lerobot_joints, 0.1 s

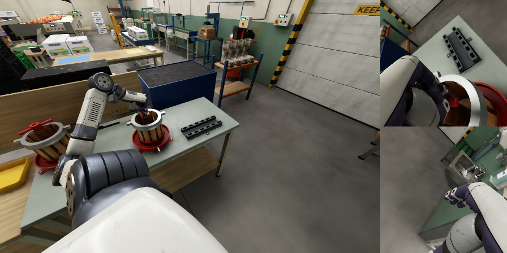R joints 112 67 -60 90 -96 106 -159, 490 -427 548, 0 0 -100, 100 0 0, 96, tips 15 -12 123, 21 106 124, 4 106 125, -13 107 122, -28 104 102. L joints -31 47 76 103 84 -95 -36, 276 622 243, 8 -1 -100, -98 17 -9, 0, tips 21 -44 80, 16 -52 126, 6 -44 75, -10 -40 66, -22 -38 60. Torso joints 732. Head 50 43. Camera 104 62 649, 48 56 -68, 76 -65 0
{"right_j1.pos": 112.1, "right_j2.pos": 67.3, "right_j3.pos": -60.1, "right_j4.pos": 90.4, "right_j5.pos": -95.8, "right_j6.pos": 106.1, "right_j7.pos": -159.2, "right_grip.pos": 100, "right_thumb_x.pos": 14.9, "right_thumb_y.pos": -12.0, "right_thumb_z.pos": 123.1, "right_index_x.pos": 21.1, "right_index_y.pos": 105.6, "right_index_z.pos": 124.2, "right_middle_x.pos": 3.9, "right_middle_y.pos": 106.3, "right_middle_z.pos": 125.3, "right_ring_x.pos": -12.5, "right_ring_y.pos": 106.7, "right_ring_z.pos": 121.6, "right_little_x.pos": -28.1, "right_little_y.pos": 104.4, "right_little_z.pos": 102.2, "left_j1.pos": -31.5, "left_j2.pos": 46.9, "left_j3.pos": 76.4, "left_j4.pos": 103.3, "left_j5.pos": 84.0, "left_j6.pos": -94.6, "left_j7.pos": -35.6, "left_grip.pos": 0, "left_thumb_x.pos": 21.4, "left_thumb_y.pos": -43.7, "left_thumb_z.pos": 80.3, "left_index_x.pos": 16.5, "left_index_y.pos": -51.9, "left_index_z.pos": 125.7, "left_middle_x.pos": 5.7, "left_middle_y.pos": -43.6, "left_middle_z.pos": 74.5, "left_ring_x.pos": -10.1, "left_ring_y.pos": -39.9, "left_ring_z.pos": 66.4, "left_little_x.pos": -22.4, "left_little_y.pos": -38.5, "left_little_z.pos": 60.0, "t1.pos": 731.8, "pan.pos": 49.6, "tilt.pos": 42.5}

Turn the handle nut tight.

{"right_j1.pos": 112.0, "right_j2.pos": 67.1, "right_j3.pos": -60.1, "right_j4.pos": 90.3, "right_j5.pos": -95.9, "right_j6.pos": 106.0, "right_j7.pos": -159.1, "right_grip.pos": 100, "right_thumb_x.pos": 14.9, "right_thumb_y.pos": -12.0, "right_thumb_z.pos": 123.1, "right_index_x.pos": 21.1, "right_index_y.pos": 105.6, "right_index_z.pos": 124.3, "right_middle_x.pos": 3.9, "right_middle_y.pos": 106.3, "right_middle_z.pos": 125.3, "right_ring_x.pos": -12.6, "right_ring_y.pos": 106.7, "right_ring_z.pos": 121.6, "right_little_x.pos": -28.1, "right_little_y.pos": 104.3, "right_little_z.pos": 102.2, "left_j1.pos": -32.1, "left_j2.pos": 49.1, "left_j3.pos": 79.5, "left_j4.pos": 93.9, "left_j5.pos": 84.6, "left_j6.pos": -96.8, "left_j7.pos": -42.9, "left_grip.pos": 0, "left_thumb_x.pos": 21.3, "left_thumb_y.pos": -44.1, "left_thumb_z.pos": 80.9, "left_index_x.pos": 17.0, "left_index_y.pos": -47.6, "left_index_z.pos": 124.7, "left_middle_x.pos": 5.7, "left_middle_y.pos": -43.6, "left_middle_z.pos": 74.5, "left_ring_x.pos": -10.0, "left_ring_y.pos": -39.7, "left_ring_z.pos": 66.6, "left_little_x.pos": -22.2, "left_little_y.pos": -38.4, "left_little_z.pos": 60.6, "t1.pos": 731.8, "pan.pos": 49.5, "tilt.pos": 42.5}
